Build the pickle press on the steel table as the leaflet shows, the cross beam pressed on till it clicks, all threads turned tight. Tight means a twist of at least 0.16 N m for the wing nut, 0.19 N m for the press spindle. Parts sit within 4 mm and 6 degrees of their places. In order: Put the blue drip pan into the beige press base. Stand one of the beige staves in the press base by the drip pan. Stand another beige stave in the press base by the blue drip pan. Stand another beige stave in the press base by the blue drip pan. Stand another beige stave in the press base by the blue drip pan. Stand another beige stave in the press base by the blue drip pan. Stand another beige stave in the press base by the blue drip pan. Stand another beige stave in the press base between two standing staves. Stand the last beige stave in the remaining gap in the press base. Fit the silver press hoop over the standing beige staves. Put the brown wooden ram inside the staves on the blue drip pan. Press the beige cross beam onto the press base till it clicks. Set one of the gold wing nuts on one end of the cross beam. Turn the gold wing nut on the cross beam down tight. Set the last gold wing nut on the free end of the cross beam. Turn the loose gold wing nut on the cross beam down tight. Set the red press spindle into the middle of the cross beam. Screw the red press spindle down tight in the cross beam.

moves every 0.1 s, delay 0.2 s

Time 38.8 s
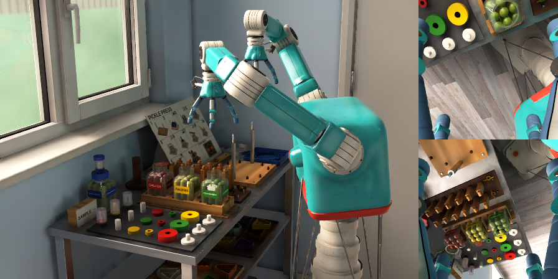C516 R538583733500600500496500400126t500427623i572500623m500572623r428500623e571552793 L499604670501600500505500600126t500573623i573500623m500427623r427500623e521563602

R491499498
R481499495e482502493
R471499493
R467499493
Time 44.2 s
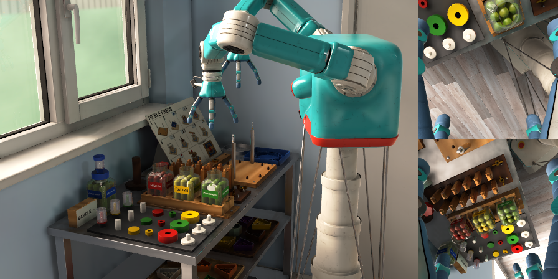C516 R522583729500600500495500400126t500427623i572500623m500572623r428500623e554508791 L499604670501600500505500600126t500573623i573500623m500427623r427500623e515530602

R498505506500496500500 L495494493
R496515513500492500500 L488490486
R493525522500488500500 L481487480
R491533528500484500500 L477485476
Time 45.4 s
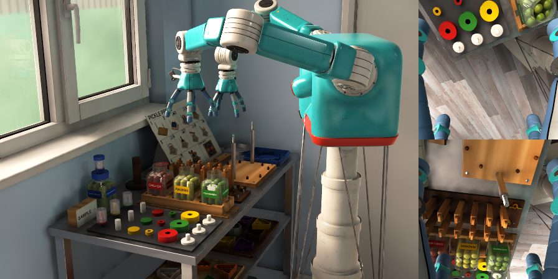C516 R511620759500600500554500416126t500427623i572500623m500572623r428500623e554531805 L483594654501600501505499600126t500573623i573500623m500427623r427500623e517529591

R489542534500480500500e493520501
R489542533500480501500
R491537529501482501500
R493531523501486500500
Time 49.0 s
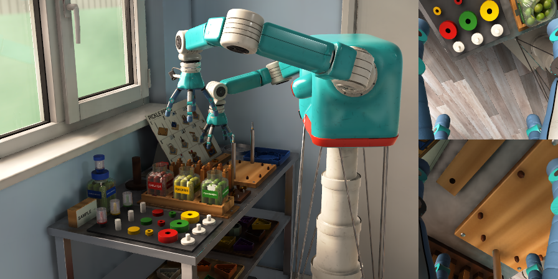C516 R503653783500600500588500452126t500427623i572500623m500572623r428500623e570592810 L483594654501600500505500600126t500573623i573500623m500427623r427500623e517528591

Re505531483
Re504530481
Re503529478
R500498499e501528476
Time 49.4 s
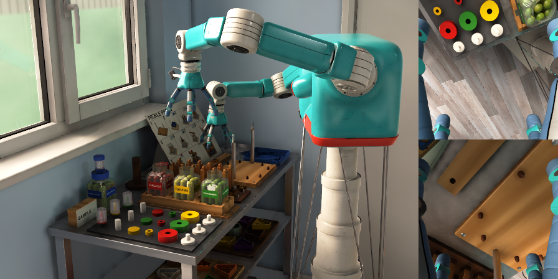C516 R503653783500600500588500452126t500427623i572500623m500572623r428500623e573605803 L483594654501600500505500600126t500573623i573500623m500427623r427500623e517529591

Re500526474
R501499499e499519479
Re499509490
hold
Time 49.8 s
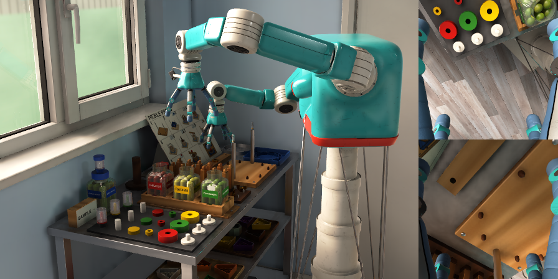C516 R502653783499600500588500452126t500427623i572500623m500572623r428500623e573616793 L483594654501600500505500600126t500573623i573500623m500427623r427500623e517528591

hold
R500498500500500500500
hold
Rt500497499i504500499m500504499r496500499
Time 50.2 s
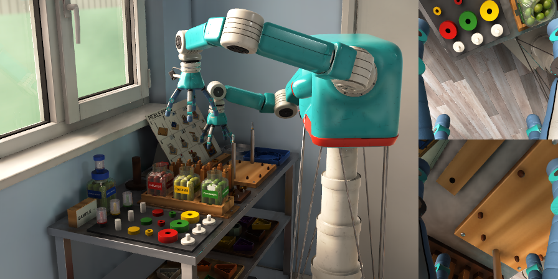C516 R503653783499600500588501452126t500427623i572500623m500572623r428500623e573617792 L483594654501600500505500600126t500573623i573500623m500427623r427500623e517528591

Rt500486493i514500493m500514493r486500493
Rt500476484i524500484m500524484r476500484
Rt500474479i526500479m500526479r474500479
Rt500481483i520500482m500520482r480500482
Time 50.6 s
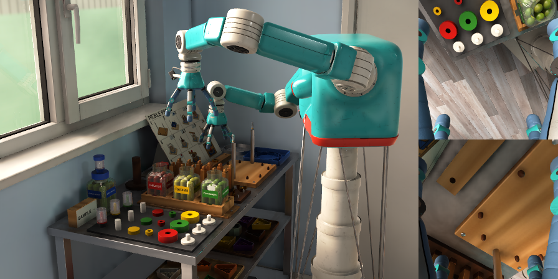C516 R502653783500600500588500452126t500418619i581500620m500581620r419500620e573616792 L483594654501600500505500600126t500573623i573500623m500427623r427500623e517528591

hold
hold
hold
R511494502500503500500t500500501i499500502m500499502r501500502e509497508
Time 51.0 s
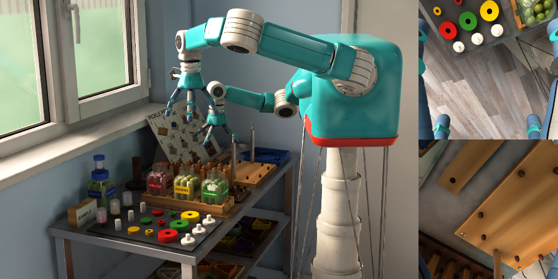C516 R502653783500600500588500452126t500396600i604500601m500604601r396500601e573616792 L483594654501600500505500600126t500573623i573500623m500427623r427500623e517528591

R523489505500506500500t500509507i489500509m500489509r511500509e520493517
R538488510500510500500t500512509i487500510m500487510r513500510e534487526
R548489515500514500500t500512508i487500509m500487509r513500509e546479533
R554489521500516500500t500510508i489500508m500489508r511500508e553468537
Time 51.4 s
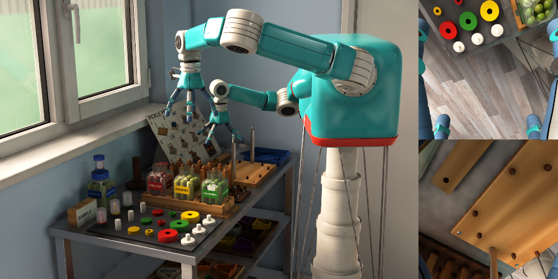C516 R509650785499600500584500446126t500402606i596500608m500596608r404500608e582613799 L483594654501600500505500600126t500573623i573500623m500427623r427500623e517528591

R555490526500517500500t500509508i495500504m500495504r505500504e556464532
R553491531500518499500t500503503i495500504m500495504r505500504
R549494536500518500500t500502501i497500501m500497501r503500501
R546499541500518500500t500507503i489500505m500489505r511500505
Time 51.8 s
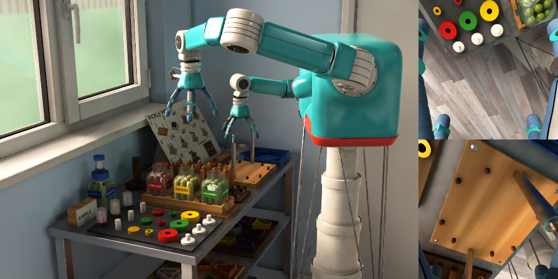C516 R532646795500600501569501427126t500414615i585500616m500585616r415500616e606600812 L483594654501600500505500600126t500573623i573500623m500427623r427500623e517528591

R542507544500517499500t500504502i499500501m500499501r501500501e544492495
R535520544500515499500t500506503i491500504m500491504r509500504e533500491
R528532540500513500500t500513505i479500507m500479507r521500507e522506489
R519539529500509500500t500499500i503500499m500503499r497500499e511511489
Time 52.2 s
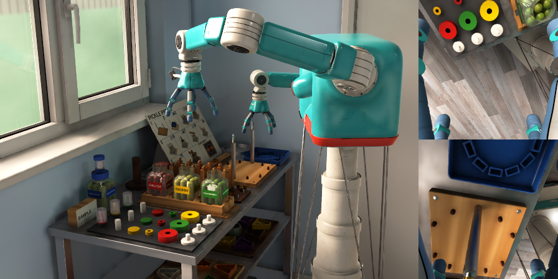C516 R551648813500600500547500412126t500419618i579500619m500579619r421500619e625596810 L483594654501600500505500600126t500573623i573500623m500427623r427500623e517529591

R511541517501505500500i510500496m500510496r490500496e502514491
R505531507501502500500e498512493
R502519503e497509495
R501509501
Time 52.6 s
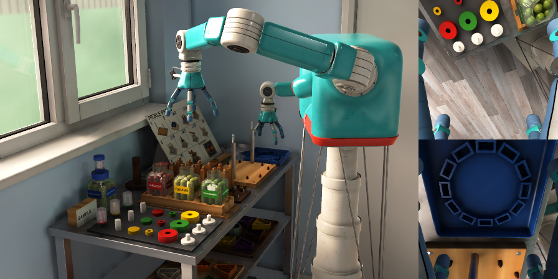C516 R558665824500600500536500407126t500420619i578500620m500578620r422500620e628601806 L483594654501600500505500600126t500573623i573500623m500427623r427500623e517528591

Ri501500499m500501499r499500499
hold
hold
R498506499
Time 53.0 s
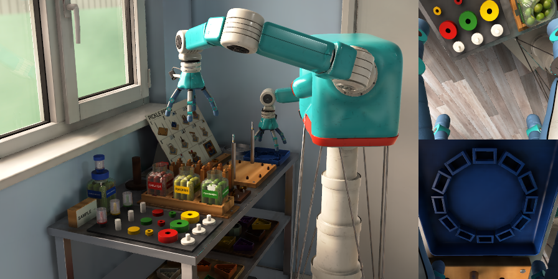C516 R559669825500600500536500407126t500419618i581500618m500581618r419500618e628602805 L483594654501600500505500600126t500573623i573500623m500427623r427500623e517528591

R495515498
R496519499
R499520500
R501517500
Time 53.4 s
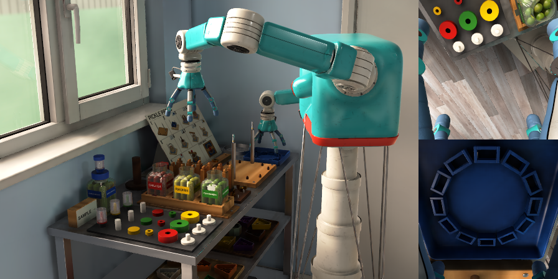C516 R557674824500600500536500407126t500419618i582500618m500582618r418500618e625605804 L483594654501600500505500600126t500573623i573500623m500427623r427500623e517528591

R501513499
R501506499
hold
R501499500
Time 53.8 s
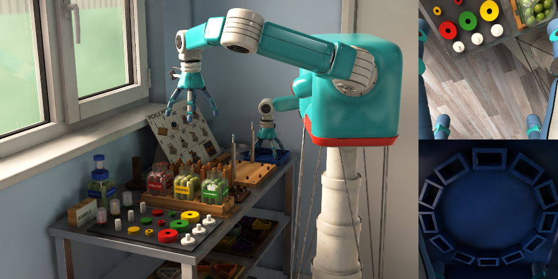C516 R557681824500600500536500407126t500419618i582500618m500582618r418500618e624607803 L483594654501600500505500600126t500573623i573500623m500427623r427500623e517528591

Rt500504503i497500502m500497502r503500502
Rt500512505i489500505m500489505r511500505
Rt500512504i489500505m500489505r511500505
Rt500509502i490500503m500490503r510500503
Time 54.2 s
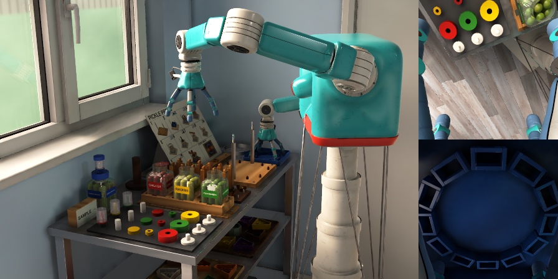C516 R557681824500600500536500407126t500421620i580500619m500580619r420500619e624607803 L483594654501600500505500600126t500573623i573500623m500427623r427500623e517528591

Rt500501500i491500501m500491501r509500501
Rt500490497i498500501m500498501r504500501
Rt500503502i482500505m500482505r518500505
Rt500518505i462500504m500463504r537500504
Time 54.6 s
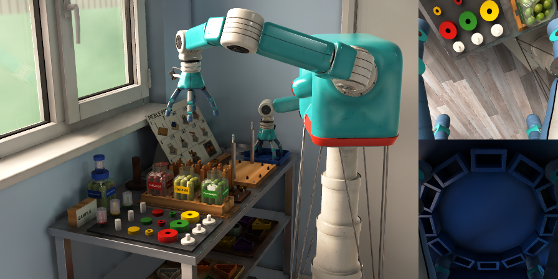C516 R557681824500600500536500407126t500429622i569500622m500569622r431500622e624607803 L483594654501600500505500600126t500573623i573500623m500427623r427500623e517528591

Rt500535506i445500495m500445495r555500495
Rt500531504i448500493m500447493r553500493
Rt500529503i449500492m500449492r551500492
Rr551500492
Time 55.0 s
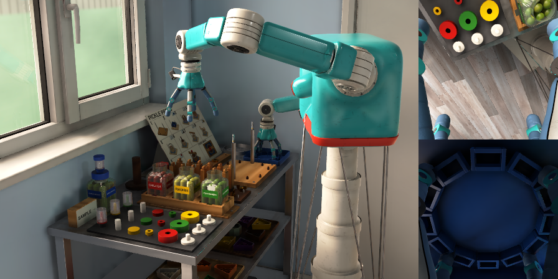C516 R557681824500600500536500407113t500436625i562500625m500563625r437500624e624607803 L483594654501600500505500600126t500573623i573500623m500427623r427500623e517528591

Rt500529502i449500491m500449491r551500491
Rt500530501
hold
Rt500531500i449500491m500449491r551500491
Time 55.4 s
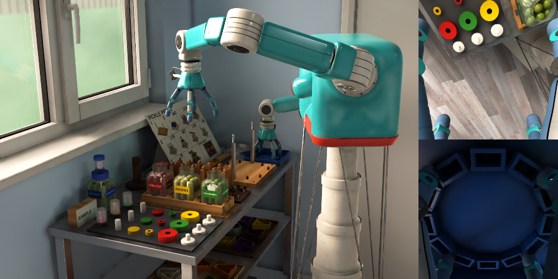C516 R557681824500600501536501407112t500436626i562500624m500562624r438500624e624607803 L483594654501600500505500600126t500573623i573500623m500427623r427500623e517528591

hold
R500498500
R500491500
R500482500
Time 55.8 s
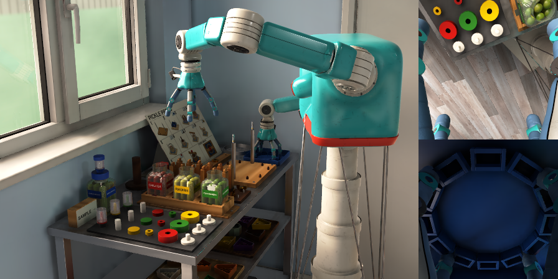C516 R557681824500600501536501407111t500437625i562500624m500562624r438500624e624607803 L483594654501600500505500600126t500573623i573500623m500427623r427500623e517528591

R500468501
R500456500e507484509
R500446500e507481510
R499440500500501500500
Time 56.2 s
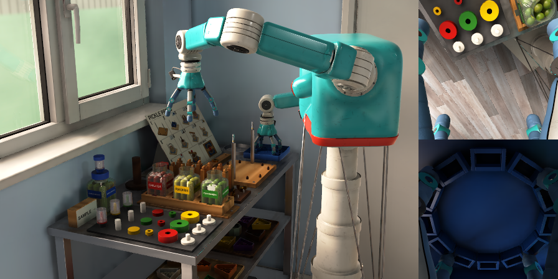C516 R557671824500600500536500407111t500437625i562500624m500562624r438500624e627602806 L483594654501600500505500600126t500573623i573500623m500427623r427500623e517528591

R498438498500502500500
R497439494499505500500
R491443485500513500500e493476514
R485450474500522500500e487467518
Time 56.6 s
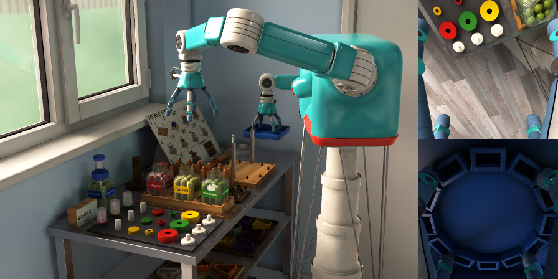C516 R557646823500600500533500406111t500437625i562500624m500562624r438500624e628592811 L483594654501600500505500600126t500573623i573500623m500427623r427500623e517528591

R480462465500529500500e481466518
R479476461500534500500e475475514
R478485459500536501500
R477489459500536501500e466491508
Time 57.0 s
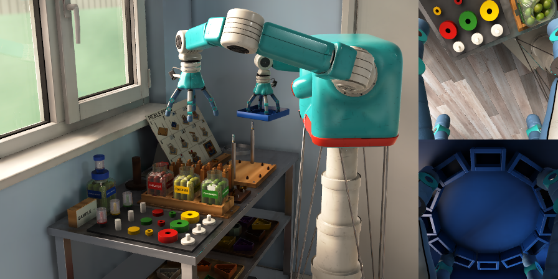C516 R550627811500600500498501400111t500437625i562500624m500562623r438500624e620579818 L483594654501600500505500600126t500573623i573500623m500427623r427500623e517528591

R477490459500536501500e463485508
R477490459500536500500e460494505
R477493458499536500500e457507500
R477500459500535501500e456508497
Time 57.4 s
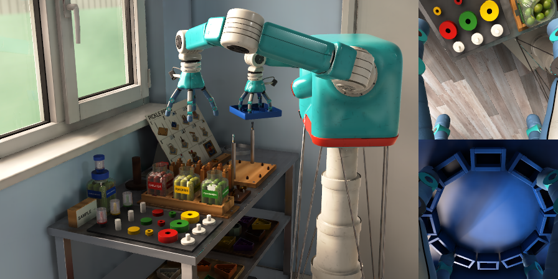C516 R540623793500600501447501415111t500437625i562500624m500562623r438500624e604575821 L483594654501600500505500600126t500573623i573500623m500427623r427500623e517528591

R479514461500534501500e460519492
R482529466500530501500
R489544477500520501500
R496553490500509501500
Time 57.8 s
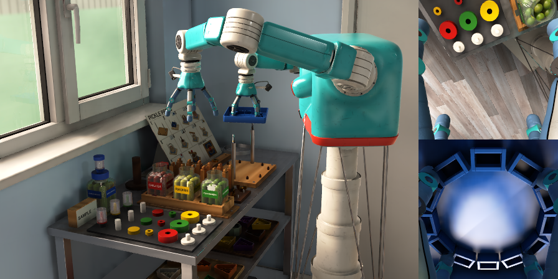C516 R530627776501600501412501452111t500437625i562500624m500562623r438500624e586585818 L483594654501600500505500600126t500573623i573500623m500427623r427500623e517528591

R500558497499503500500
R502558500
R502551500
R502543500
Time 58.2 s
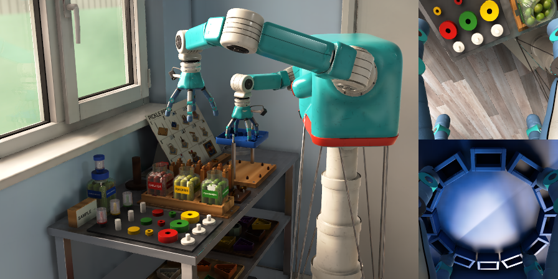C516 R528651771501600500406501465111t500437625i562500624m500562623r438500624e588598812 L483594654501600500505500600126t500573623i573500623m500427623r427500623e517528591

R501530500
R501516500
R501506500
hold
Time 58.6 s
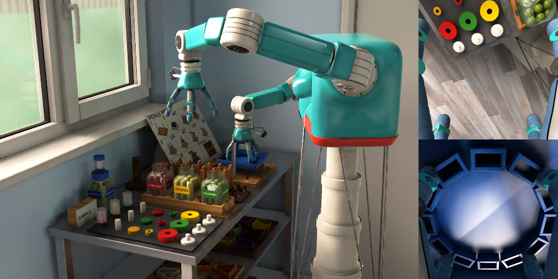C516 R528668771501600500406501465111t500437625i562500624m500562623r438500624e589604809 L483594654501600500505500600126t500573623i573500623m500427623r427500623e517528591

hold
hold
R501503500
R501508500
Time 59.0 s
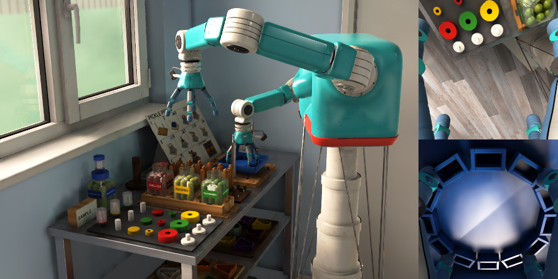C516 R528669771501600500406500465111t500437625i562500624m500562623r438500624e589604809 L483594654501600500505500600126t500573623i573500623m500427623r427500623e517528591

R502509500
R501507500
R501507500
R501506500
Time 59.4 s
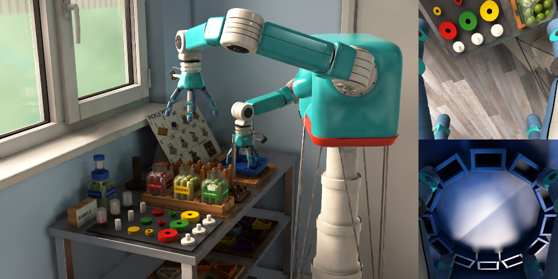C516 R528673771501600500406500465111t500437625i562500624m500562623r438500624e590606807 L483594654501600500505500600126t500573623i573500623m500427623r427500623e517528591

hold
hold
R501500500500500500500t500530500i450500491m500450492
Rt500519502i464500499m500464499r536500499
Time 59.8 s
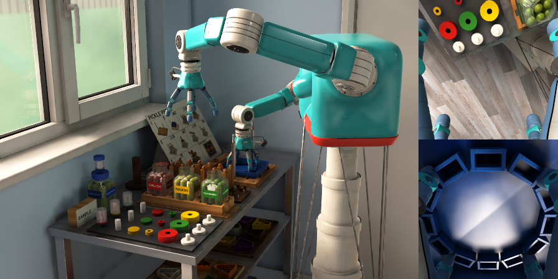C516 R528675771501600499406500465111t500437625i562500624m500562623r438500624e590606807 L483594654501600500505500600126t500573623i573500623m500427623r427500623e517528591

Rt500498499i494500502m500494502r506500502
Rt500485495i515500497m500515497r485500497
Rt500484494i518500495m500518495r482500495
Rt500483492i520500493m500520493r480500493
